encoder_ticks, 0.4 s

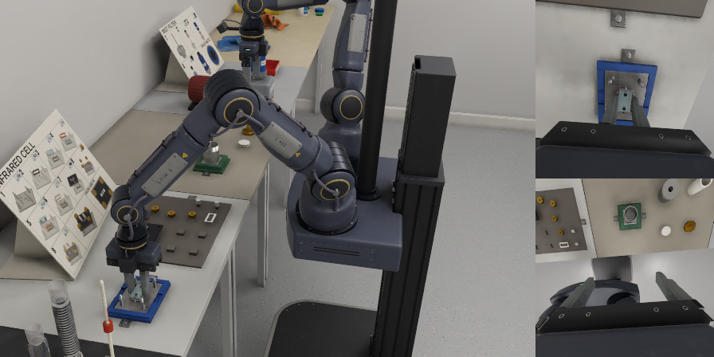R joints -26 -1 -1 105 -18 85 28, 329 -174 314, 0 0 -100, 0 -100 0, 110. L joints 23 36 -12 89 -15 45 68, 452 450 30, 0 0 -100, -100 0 0, 22. Torso joints 481. Base. Camera -25 1389 900, 17 -85 -50, -98 -20 1
1753,2033,2039,3242,1841,3020,2367,110,2305,2463,1916,3066,1883,2555,2820,22,481,0,0,2048

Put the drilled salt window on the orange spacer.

1753,2033,2039,3242,1841,3020,2367,110,2304,2465,1915,3063,1884,2558,2824,37,481,0,0,2048
